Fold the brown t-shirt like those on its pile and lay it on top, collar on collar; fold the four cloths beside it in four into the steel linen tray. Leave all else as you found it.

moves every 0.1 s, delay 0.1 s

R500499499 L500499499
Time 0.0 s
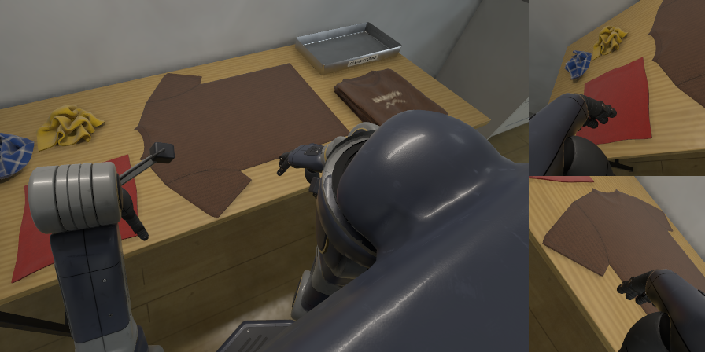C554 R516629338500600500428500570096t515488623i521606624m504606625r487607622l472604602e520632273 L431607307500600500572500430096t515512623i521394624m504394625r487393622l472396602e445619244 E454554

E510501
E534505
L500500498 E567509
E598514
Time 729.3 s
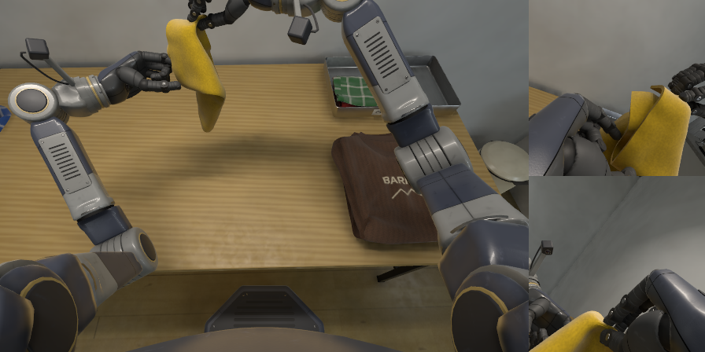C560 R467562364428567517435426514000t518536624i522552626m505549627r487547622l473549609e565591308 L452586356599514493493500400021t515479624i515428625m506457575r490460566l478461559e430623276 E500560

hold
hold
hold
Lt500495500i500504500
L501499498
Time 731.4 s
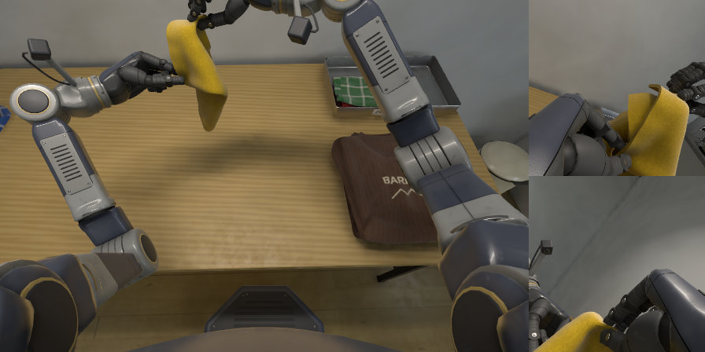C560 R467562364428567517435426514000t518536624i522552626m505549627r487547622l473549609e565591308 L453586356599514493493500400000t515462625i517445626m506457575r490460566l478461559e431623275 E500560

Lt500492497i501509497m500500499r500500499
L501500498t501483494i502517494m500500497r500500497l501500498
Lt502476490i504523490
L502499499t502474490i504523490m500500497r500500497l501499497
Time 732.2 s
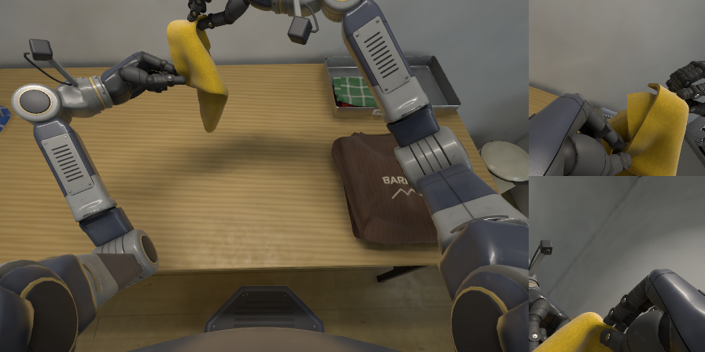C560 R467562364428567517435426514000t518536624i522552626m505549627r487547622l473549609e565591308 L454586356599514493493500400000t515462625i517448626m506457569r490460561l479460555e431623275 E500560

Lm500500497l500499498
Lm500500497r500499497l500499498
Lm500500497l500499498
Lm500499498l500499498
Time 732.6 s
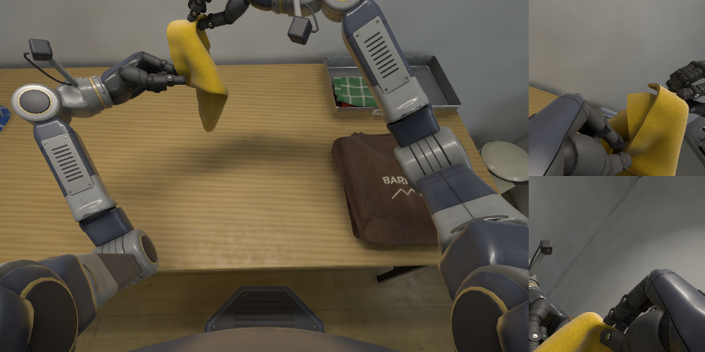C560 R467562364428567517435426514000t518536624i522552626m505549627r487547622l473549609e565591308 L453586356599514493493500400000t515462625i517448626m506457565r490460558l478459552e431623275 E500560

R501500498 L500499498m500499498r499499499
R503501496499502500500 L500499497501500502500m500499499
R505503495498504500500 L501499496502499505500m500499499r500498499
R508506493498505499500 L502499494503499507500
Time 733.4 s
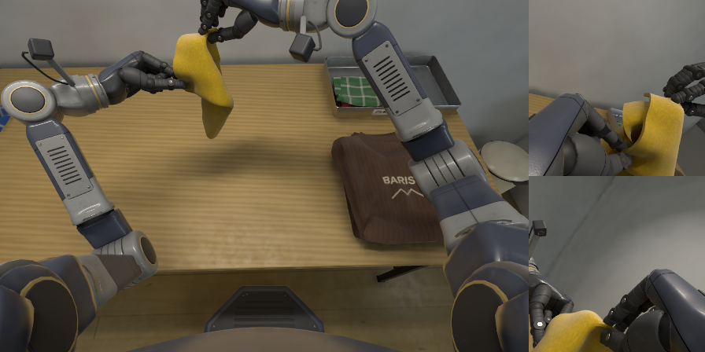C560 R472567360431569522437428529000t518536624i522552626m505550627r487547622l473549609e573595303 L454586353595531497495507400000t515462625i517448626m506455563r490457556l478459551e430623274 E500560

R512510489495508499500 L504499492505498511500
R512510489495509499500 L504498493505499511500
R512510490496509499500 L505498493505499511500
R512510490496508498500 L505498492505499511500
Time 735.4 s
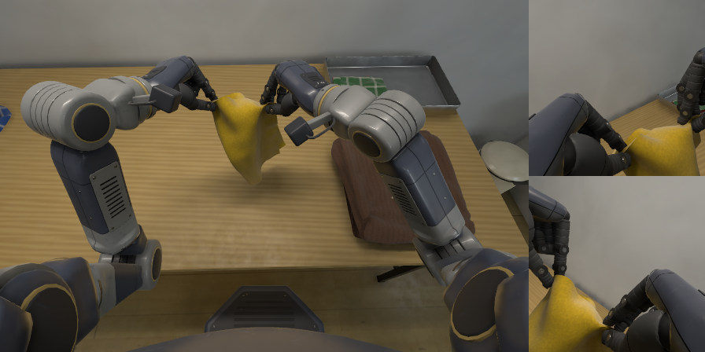C560 R498591341457583534471451582000t516536624i522551626m505550627r487547622l473549609e576617275 L471587340541587529487537408000t515462625i517448626m506455563r490457556l478459551e434624274 E500560

R511510490496509498500 L514500492505499511500
R510509491496508499500 L513499492505499510500
R508508492496507499500 L512499492504499508500
R506506494497505499500 L510500494503499506500
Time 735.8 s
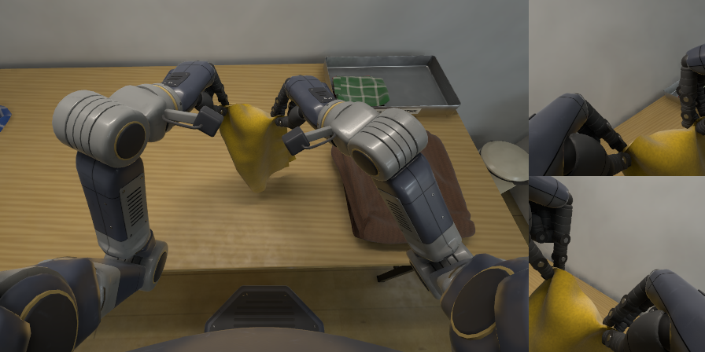C560 R503595337462586534481457588000t516536624i522551626m505550627r487547622l473549609e574620271 L477587337527589536483541410000t515462625i517448626m506455563r490457556l478459551e436624275 E500560

R504504496498503499500 L506500496502499505500
L503500498
R501500498500501500500
hold
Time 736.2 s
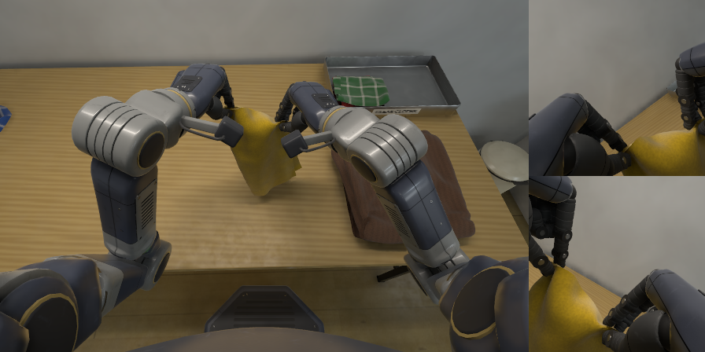C560 R504596336464587534483459589000t515536624i522551626m505550627r487547622l473549609e573621270 L478587337523590538482542411000t515462625i517448626m506455563r490457556l478459551e436624276 E500560

hold
hold
hold
R499500499
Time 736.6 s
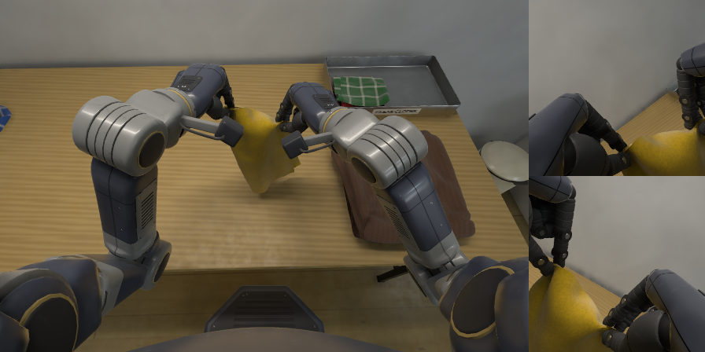C560 R504596336464587534483458589000t515536624i522551626m505550627r487547622l473549609e573621269 L478587337523590538482542411000t515462625i517448626m506455563r490457556l478459551e436624276 E500560

L500500499
hold
R499499499
hold
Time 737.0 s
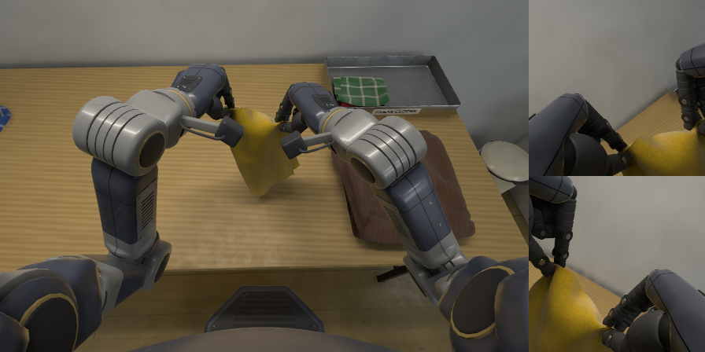C560 R504596336464587534483458589000t515536624i522551626m505550627r487547622l473549609e573621270 L478588337523590538482542411000t515462625i517448626m506455563r490457556l478459551e437624276 E500560

hold
hold
hold
hold
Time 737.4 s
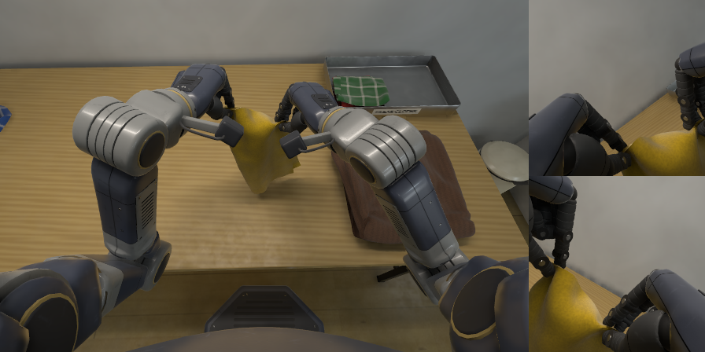C560 R504596336464587534483458589000t515536624i522551626m505550627r487547622l473549609e573621270 L478588337523590538482542411000t515462625i517448626m506455563r490457556l478459551e436624276 E500560

hold
hold
hold
hold
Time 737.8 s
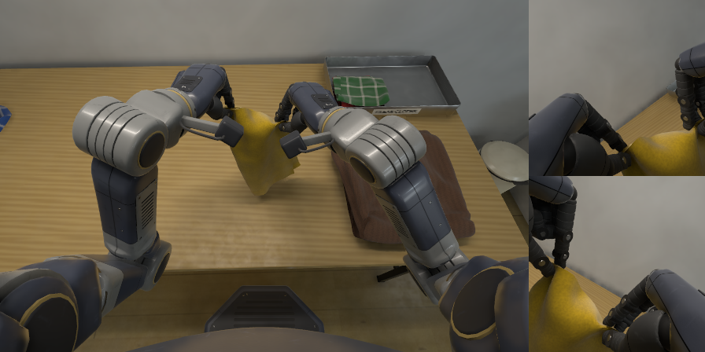C560 R504596336464587534483458589000t515536624i522551626m505550627r487547622l473549609e573621270 L478588337523590538482542411000t515462625i517448626m506455563r490457556l478459551e437624276 E500560

R498502495 L497502495
R495504491 L494506490
R493506487 L492510487
R491509486499500500500 L490512486499500500500
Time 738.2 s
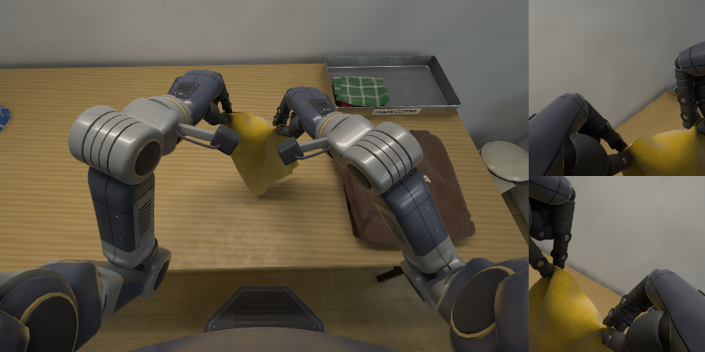C560 R502598333464587534483458589000t515536624i522551626m505550627r487547622l473549609e571623266 L476590334523590538482542411000t515462625i517448626m506455563r490457556l478459551e436626270 E500560

R492513488 L490515488
R493515491499500500500 L491517492
R496517495e487509471 L495520495
R498518499 L497520499
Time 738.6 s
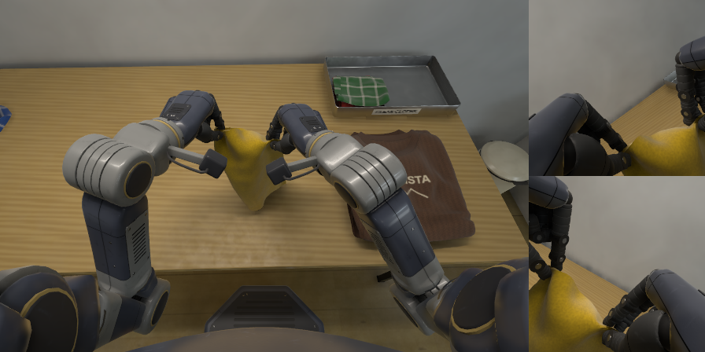C560 R499605330464587532483460590000t515536624i522551626m505550627r487547622l473549609e565627256 L473598330523590537482541411000t515462625i517448626m506455563r490457556l478459551e438630255 E500560

R499518504 L499519505499500500500
R499517509499500500500 L500517511
R500513515 L500513516499500500500
R501508518499500500500 L500508520
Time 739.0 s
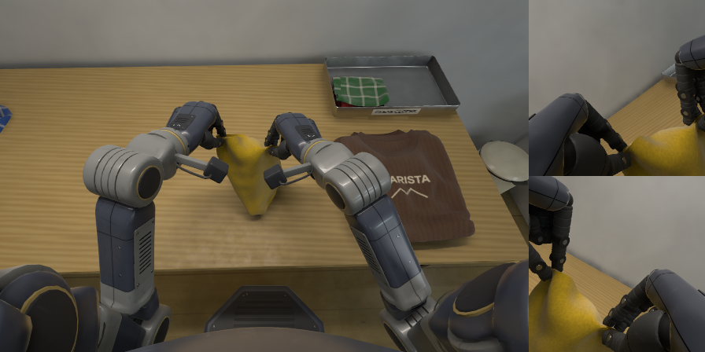C560 R499612334464588532483461590000t515536624i522551626m505550627r487547622l473549609e562629250 L472605335523591535482540410000t515462625i517448626m506455563r490457556l478459551e439630249 E500560

R501504520498500500500 L500504523499500500500
R500503521 L500503523498500500500
R500503521499500501500 L500504522
R500504519499500501500 L500506521499500500500
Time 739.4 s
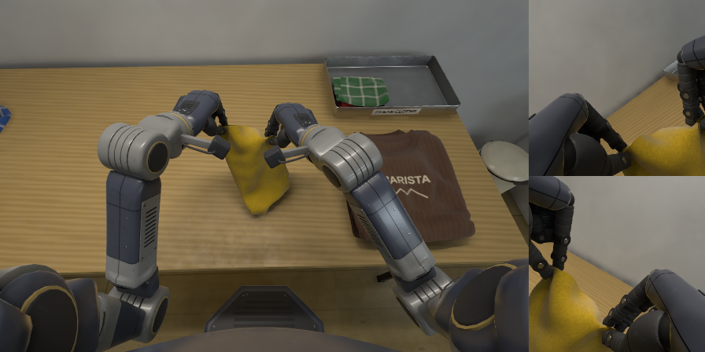C560 R499614343464589529483463591000t515536624i522551626m505550627r487547622l473549609e568625261 L472607345523592533482537409000t515462625i517448626m506455563r490457556l478459551e437629257 E500560

R500507517499500500500 L500508520
R500510516499501500500 L501510519499500500500
R500511516499501500500 L500512518
R500513515499500500500e505495508 L500514517
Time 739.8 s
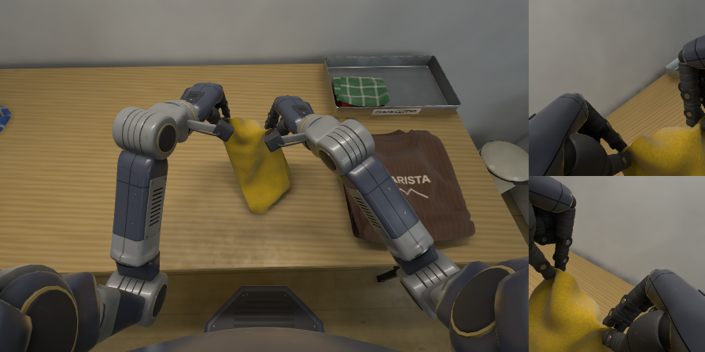C560 R499618351464589528483465592000t515536624i522551626m505550627r487547622l473549609e570623266 L473612354523592531482536408000t515462625i517448626m506455563r490457556l478459551e436628262 E500560

R501514515e505496507 L500515516499500500500
R501515514499500500500 L500516516
R500514514 L500516516499500500500
R500514515499500500500 L500516516
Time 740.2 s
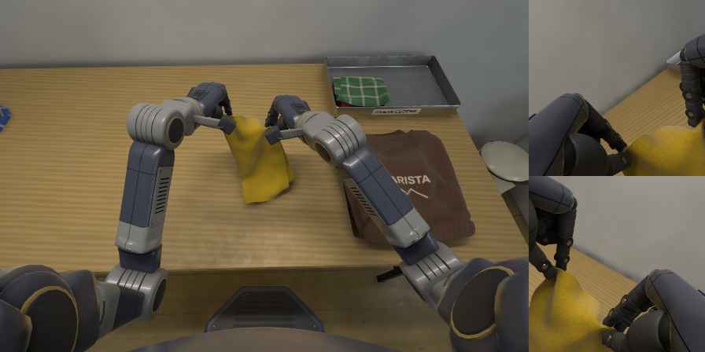C560 R499625358464589526483466593000t515535624i522551626m505550627r487547622l473549609e572622269 L473619362523593529481534408000t515462625i517448626m506455563r490457556l478459551e436628264 E500560

R500515514 L500515516
R500515514499500500500 L500515515499499500500
R500515513 L500516515e495497508
R501515513499501500500 L500517515499500500500
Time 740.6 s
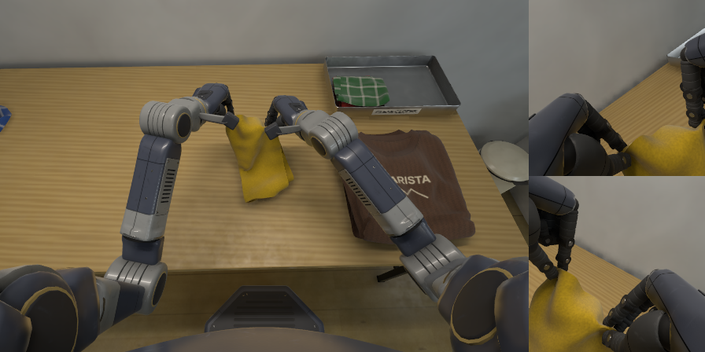C560 R499632365464590524483468593000t515535624i522551626m505550627r487547622l473549609e572621272 L473627369523593528482532407000t515462625i517448626m506455563r490457556l478459551e435627266 E500560

R500515513 L499517515
R500515514499500500500 L500516514
R500515514 L500516514499500500500
R500515513499500500500 L500516515
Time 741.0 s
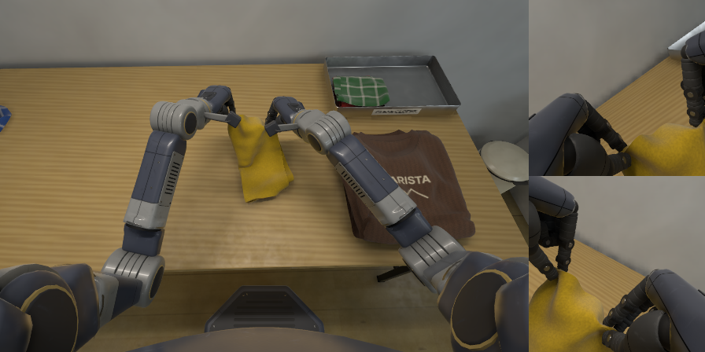C560 R499639371464590523483469594000t515535624i522551626m505550627r487547622l473549609e572619275 L473634376523594527482531407000t515462625i517448626m506455563r490457556l478459551e434626270 E500560

R500515513 L500516515499500500500
R501515514499500500500e501493513 L500516515
R501514514e501492514 L500516515499500500500
R500514514499500500500 L500516514
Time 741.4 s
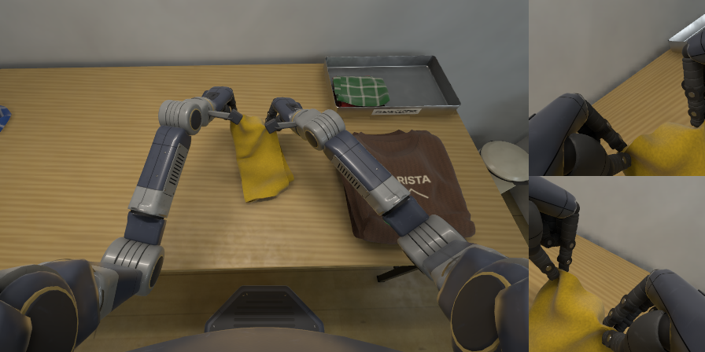C560 R500646377464591521483471594000t515535624i522551626m505550627r487547622l473549609e572616280 L473642383523594525481529406000t515462625i517448626m506455563r490457556l478459551e434624274 E500560

R500513512 L500514513499499500500
R500511511499501500500 L500513512
R500508508 L500510509
R500505505 L500507506500500500500
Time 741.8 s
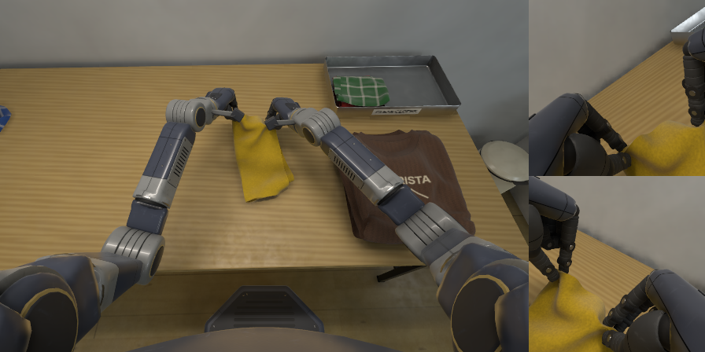C560 R499651382464591520483473595000t515535624i522551626m505550627r487547622l473549609e570614284 L473648388523594524482528406000t515462625i517448626m506455563r490457556l478459551e434622278 E500560

R501503502
R500500500
L500499499500500500500
hold
hold
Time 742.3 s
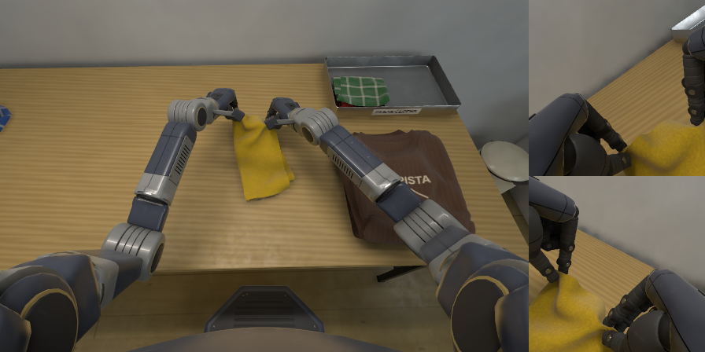C560 R500652383464591520484472595000t515535624i522551626m505550627r487547622l473549609e570614285 L473649389523595523482527406000t515462625i517448626m506455563r490457556l478459551e434622279 E500560

R499500502 L499499502
R498500505502500500500 L497499506
R497499509504500499500 L496500510
R497499511505500499500 L495501512
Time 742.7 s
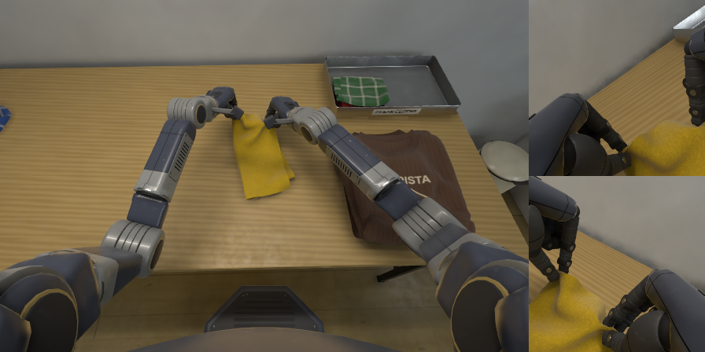C560 R499652386464591523483470594000t515535624i522551626m505550627r487547622l473549609e569614286 L472649392523595523482528406000t515462625i517448626m506455563r490457556l478459551e433620281 E500560

R497499514506500499500 L495501514
R497499515506501499500 L496501516
R497499516507501499500 L497502517
R499500516507501499500 L498502517
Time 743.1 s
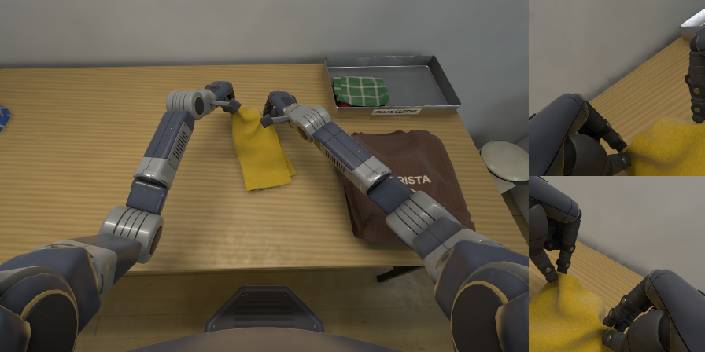C560 R498652393466589531483462591000t515536624i522551626m505550627r487547622l473549609e565613289 L470650399523595523482527405000t515462625i517448626m506455563r490457556l478459551e433617287 E500560

R500501518508501499500 L499502519500500500500
R501501519509500499500 L500503520499500500500
R501502516509500500500 L500505517
R501505510509500500500 L500507512499500500500
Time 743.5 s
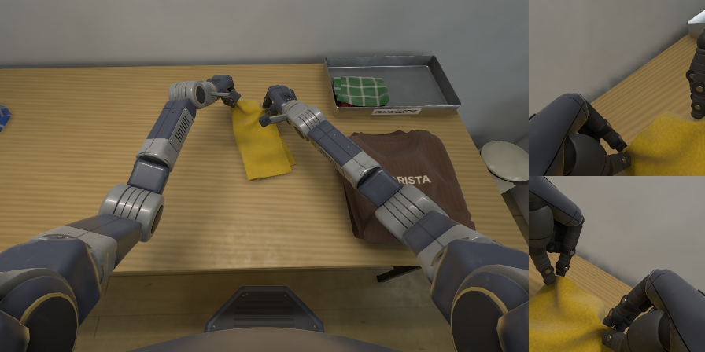C560 R498652402467585542483451586000t515536624i522551626m505550627r487547622l473549609e560612292 L470652407523595522482526405000t515462625i517448626m506455563r490457556l478459551e435610296 E500560

R500511501508500500500 L500511505
R500514496506500500500 L500515501499500500500
R500515494 L500516499498500500500
R500513495 L500514498497500500500
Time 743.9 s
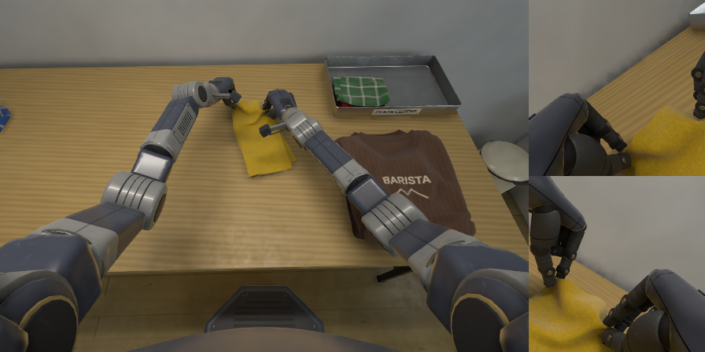C560 R498658402467581548483444581000t516536624i522551626m505550627r487547622l473549609e555616288 L470658409523595519482524405000t515462625i517448626m506455563r490457556l478459551e437607299 E500560

R500510496 L501511498
R501506497 L501508498498500500500
R500503497 L500503498
R500501498499500500500
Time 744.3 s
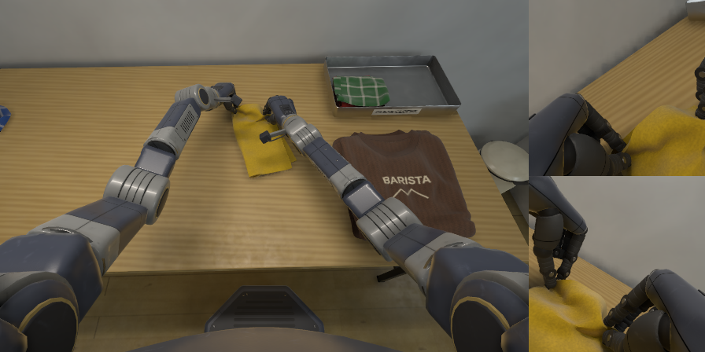C560 R498661401467581548483444581000t516536624i522551626m505550627r487547622l473549609e553617287 L470662409523596516482521404000t515462625i517448626m506455563r490457556l478459551e438606300 E500560

hold
hold
R500498500t504537481m500486491 L500499499t502476491i503522490r499499500
R500498501t503527488i498485493m500494494r500506501l498505501 Lt501486494i501513494m500501502r499500502l500501501
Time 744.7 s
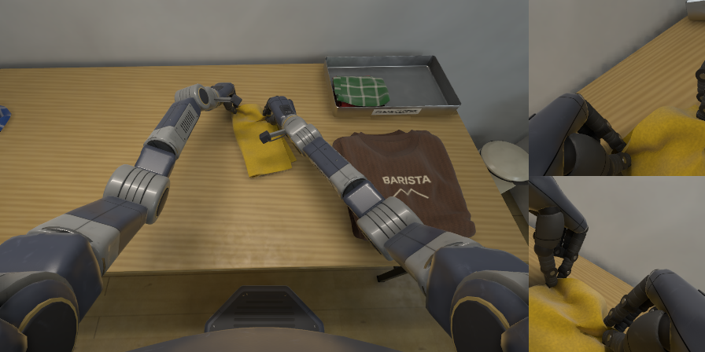C560 R498662401467582548483445582000t516536624i522551626m505550627r487547622l473549609e554616288 L470662409523596516482521404000t515462625i517448626m506455563r490457556l478459551e438606300 E500560

R500498501t500504497i499504499m499512500r499518502l497516501 L500498499t500503498i499494499m500501506r500501504l500501503
R500498501t499488501i500518500m499518499r499525502l499522500 L499498499t500516499i498481500m500502508r500501506l501502507
R500497501t499485501i498519500m499515499r501516499l501519499 Lt501518500i499480499m500501506r500501504l501501504
Rt500483501i497518498m499513498r501508498l502510499 Lt500516501m500500502
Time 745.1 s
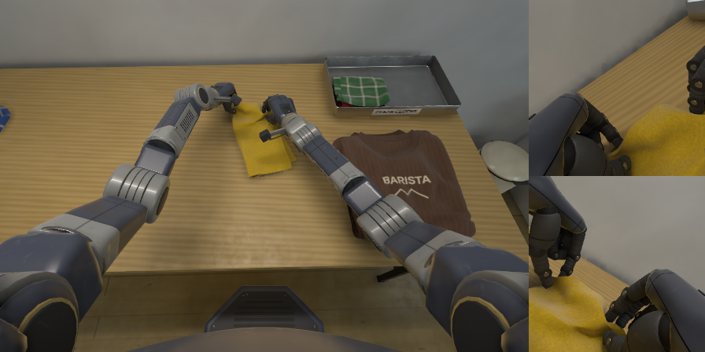C560 R498661402467582548483445582022t515528624i522566626m504566626r487569623l471570610e553616289 L470662409523596516482521404014t515473624i515432626m507457570r490458562l479461556e438605301 E500560

R500498500t500492500i498507499m500506499r501503498l501504499 L500498499t500506500i500495499m500500502r500500502l500500502
R500499501t500496500i499501500m500502500 Lm500500504r500500502l500501503
R500499501 L500498499i500501501r500500502
R500498501 Lr500500502
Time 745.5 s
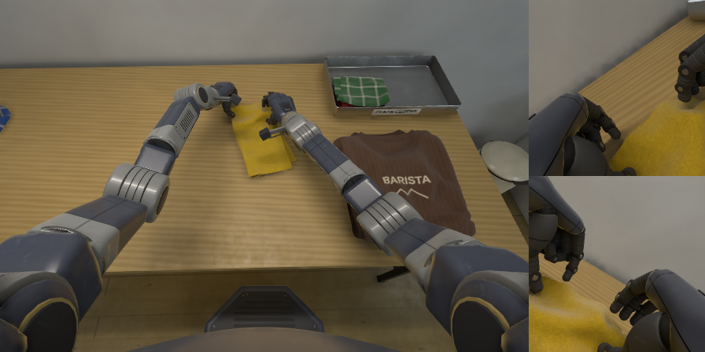C560 R498661403467582548483445582036t515521624i521572626m504572625r488572622l472574609e553615290 L470662410523596516482521404022t515479624i515427625m507457574r490459564l478461559e438605301 E500560

R501498501 L500498499r500501501
R501498501 Lr500501501
R501498501t499500500 L499498499r500501501
R500498501
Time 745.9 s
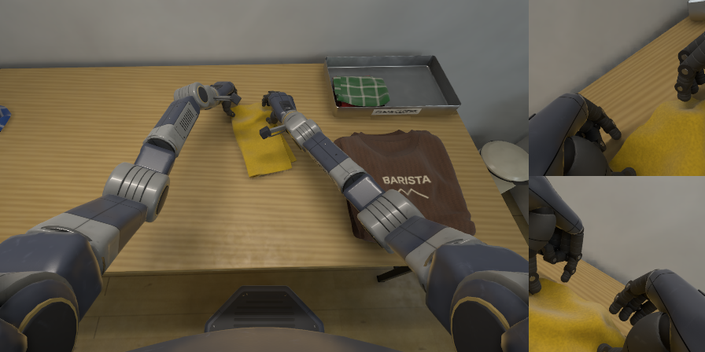C560 R498660404467582548483445582036t515520624i521572626m504571625r488572622l472574609e554614290 L470662410523596516482521404022t515479624i515427626m507457574r490460565l478462559e438605301 E500560

R500498501t499501500
R500498500 L500499499
R500498500t500501500
Rt500501500
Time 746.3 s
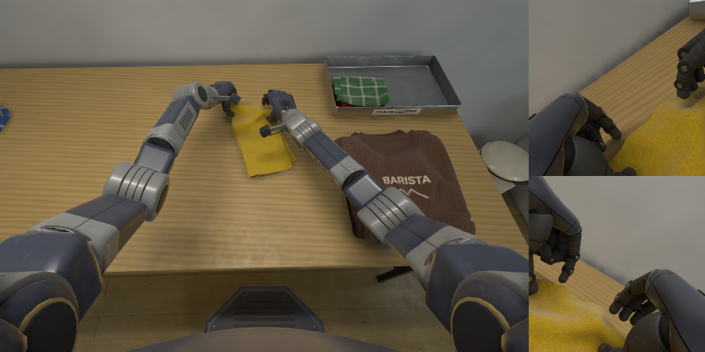C560 R498660404467582548483445582035t515521624i521572626m504571625r488572622l472574609e553614291 L469662410523596516482521404022t515479624i515427626m507457574r490460566l478462559e438605301 E500560

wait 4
L500498498
R501498498
L500498498
hold
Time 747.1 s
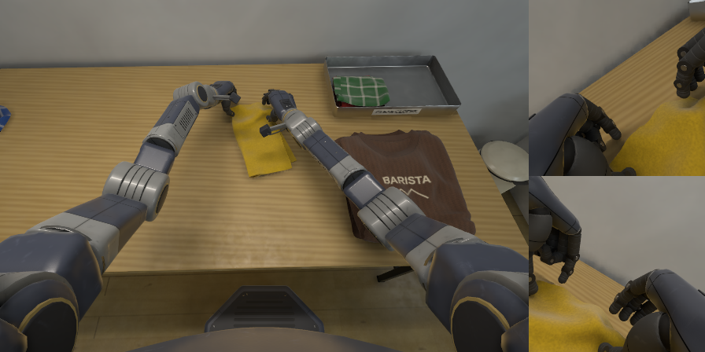C560 R498659404467582548483445582034t515522624i521572626m504571625r488572622l472574609e554614291 L469661410523596516482521404022t515479624i515427626m507457574r490460566l478462559e438605301 E500560

hold
R500494499t500496500i500504500m500504500r500504500l501504500 L500494499t500503500i500496499
R501488499t500495500i500505500m500505500r500505500l501505500 L499488499
R503483499499500500500 L497482499500499500500t500503500i500497500
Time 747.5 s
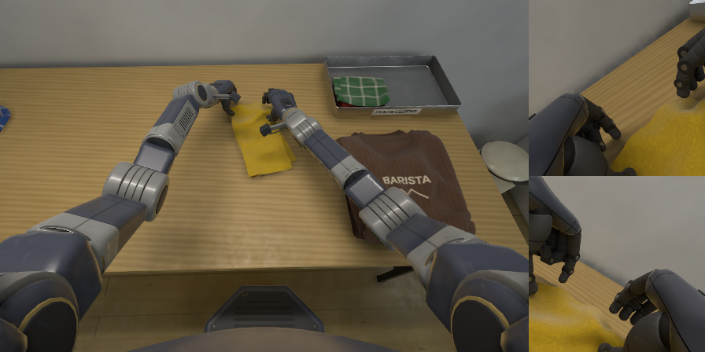C560 R498657404467582548483445582040t515519624i521575626m504574625r488575622l473577609e555613291 L469659410523596516482521404025t515481624i515425625m507457575r490460566l478461559e437605301 E500560

R505480499498500500500l500502500 L496480497
R507478498494498500500 L495479493498498499500
R510481495489497499500 L493479488496497498500
R516485491486497498500e538454527 L492481483496497497500
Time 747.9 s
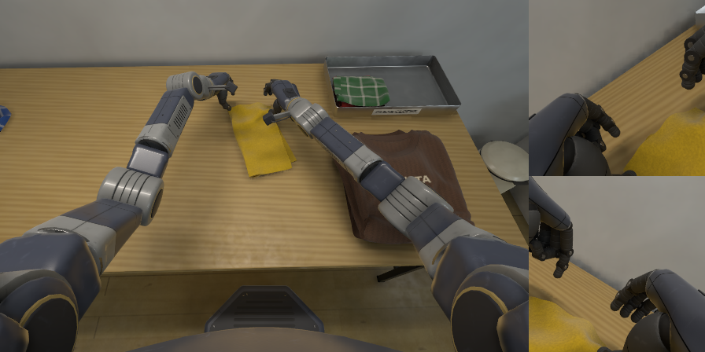C560 R501649404467586540481453586044t515517624i521577626m504576625r488577622l473579609e567605297 L467650408524596514485518403027t515482624i515424626m506457575r490460566l478461559e434607299 E500560

R517487488485496498500e534451524 L492483478496497497500
R517489487485496498500e526454519 L493486475496497498500
R516491487487497498500e518462514 L494489475496497498500
R514491487488497498500e513473507 L495491475496497498500
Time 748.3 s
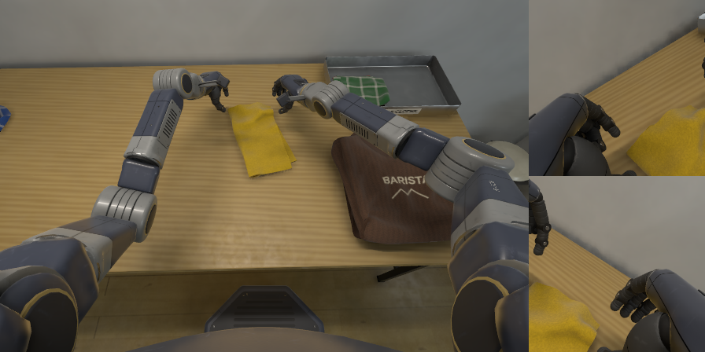C560 R508645398468593519476472593044t515517624i521577626m504576625r488577622l473579609e579587304 L464645398527596510490513401027t515482624i515424626m506457575r490460566l478461559e431613291 E500560

R513492486488497498500e510483503 L496492473496498498500
R512493486489497499500e508489500 L497493473497498498500
R510494487491497499500 L498495475497498498500
R508496489493498499500 L498497479498498498500
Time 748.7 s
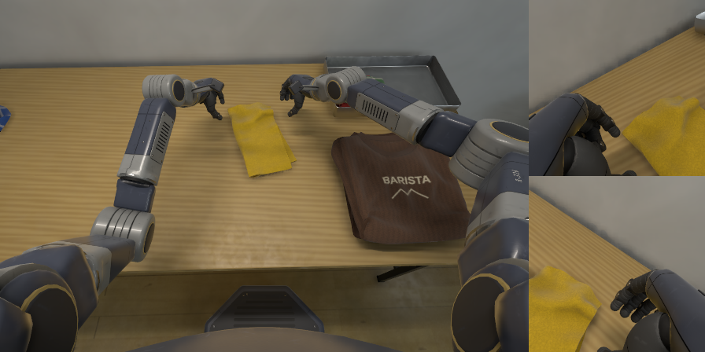C560 R514643392469595503471488595044t515517624i521577626m504576625r488577622l473579609e584581304 L462642387529595507495509401027t515482624i515424626m506457575r490460566l478461559e430618284 E500560

R505498492494499499500 L499499484498499499500
R503499495 L499500491
hold
L500499498
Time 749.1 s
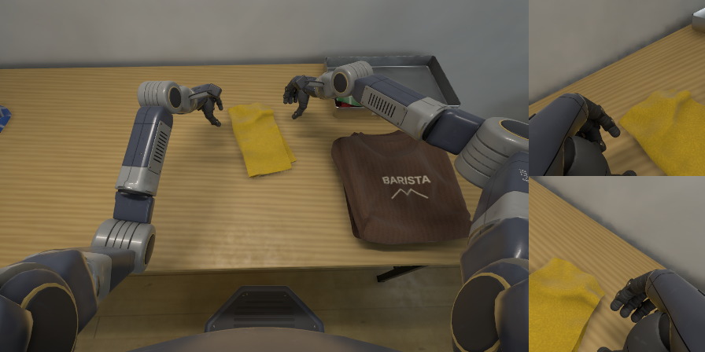C560 R516642390470595498470493595044t515517624i521577626m504576625r488577622l473579609e585581304 L462642383530595506496507400027t515482624i515424626m506457575r490460566l478461559e430620281 E500560

hold
L500499499
Rt500498500i500503500m500498499
Rt500490501i498511501m500484490r500490496l500496500
Rt500480501i496520501m501474475r501473482l503478494
Rt500475499i495523498m502472458r502466462l506463477
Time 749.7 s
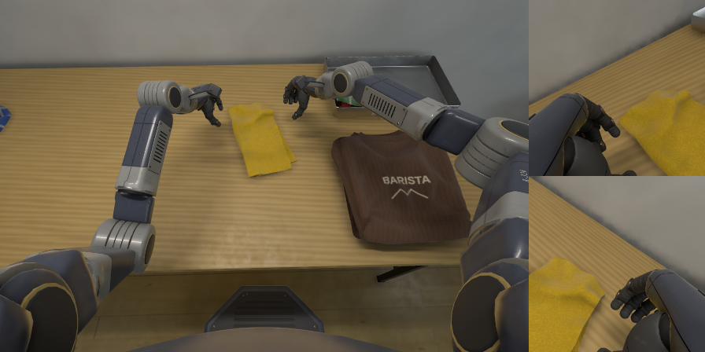C560 R516643390470595498470493595048t514511625i520584627m504566619r488571619l473576609e585581304 L462642383530595505496507400027t515482624i515424626m506457575r490460566l478461559e430620281 E500560

Rt500480498i496517497m502483464r502475453l506466456
Rm501494476r501490465l503483461
Rt501496499r501499483l500497475
Rm500500495l500500494
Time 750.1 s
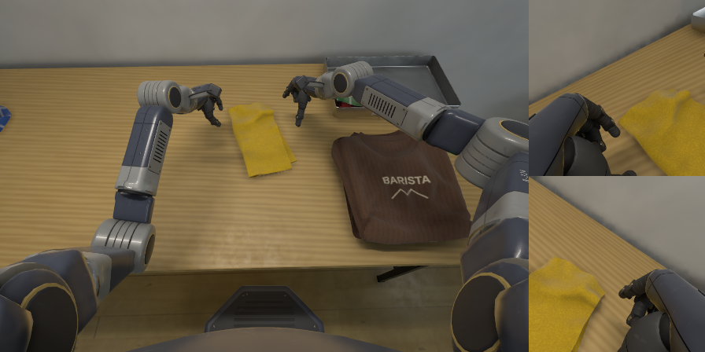C560 R516643390470595498470493595070t515488623i515603625m506544577r490540570l479538566e585581304 L462642383530595506496507400027t515482624i515424626m506457575r490460566l478461559e430620281 E500560

R500499499500499500500t500505502i500497501r500500498l500501496
R497501498t500512501i500489501 L504501497500499499500
R493504496499498500500t500512501i500488501 L510504494499497499500
R488507495499495500500t500511500i500489499 L517508491499495500500
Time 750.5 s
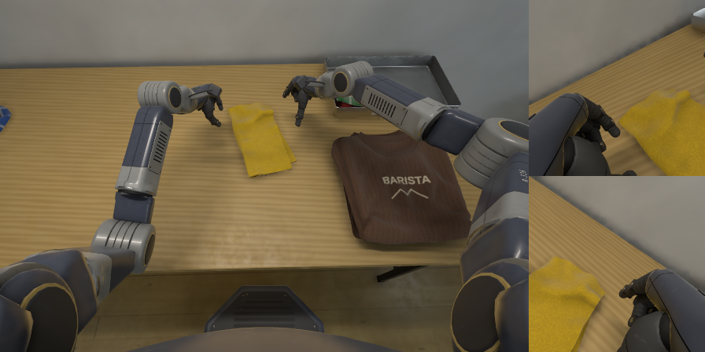C560 R515643390470595497469493595060t515494624i515595626m506544574r490540567l478539560e584582304 L463642382531595506497507400027t515482624i515424626m506457575r490460566l478461559e431621280 E500560

R485510495499494500500i500491499 L521511490499494500500e505504494
R484515495498493500500t500505499i500489500 L522516491498494500500
R482520495498493499500t500510499i500489500 L521520494498493500500
R484522496499494499500t500512500i500495500 L519523497498494499500
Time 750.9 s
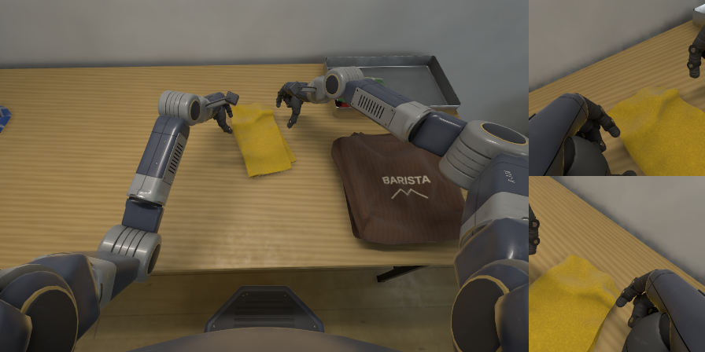C560 R508649388471595491460496592043t515505625i515582625m506544574r490540566l478539560e577586306 L472648379530595506506504400027t515482624i515424626m506457575r490460566l478461559e434623277 E500560

R487523496499496500500t500511500i500496500 L515522499499496499500
R490519498499498500500t500502500i500495500r500500499 L510519500499498500500
R493515498i500499500 L506515500499498500500
R497508498500499500500t500501500i500498500 L502508500
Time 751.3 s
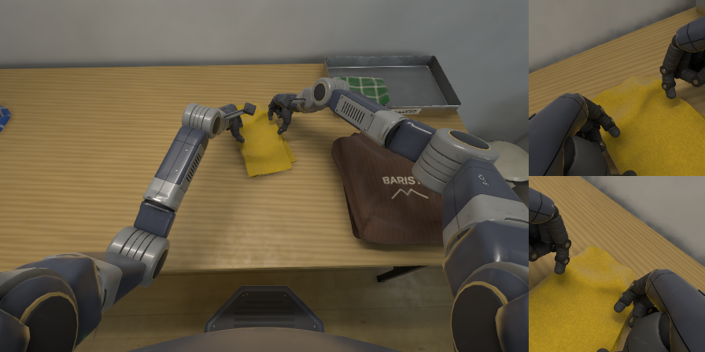C560 R503658387472595488455498589029t515515624i515575625m506543574r490540566l478539560e570590306 L478658379530595505511502401027t515482624i515424626m506457575r490460566l478461559e436623277 E500560

Rt500509499i500492499m500500498r500501499l501500499 L500503499
R500499499t500501500i500499500m500500501r500501500l501500500
Rt500501500i500502500m500500501r500500501 L500499499
Rr500500501
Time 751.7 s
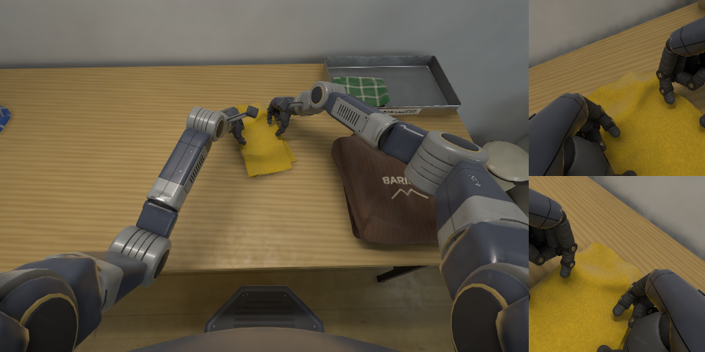C560 R503660387472595488454498589024t515518624i515572625m506543574r490540565l479539559e569591306 L478659379530595505512502401027t515482624i515424626m506457575r490460566l478461559e436623277 E500560

hold
hold
L500499500
hold
hold
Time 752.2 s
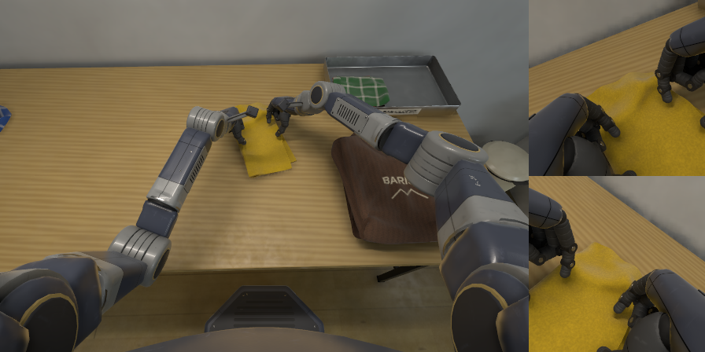C560 R503660387472595488454498589027t515517624i515576625m506543574r490540566l479539560e569591306 L478659379530595505512502401027t515482624i515424626m506457575r490460566l478461559e436623277 E500560

hold
R500501499 L500502499
R500503499 L500504500
R500506500 L499507500
R500508500 L499508500
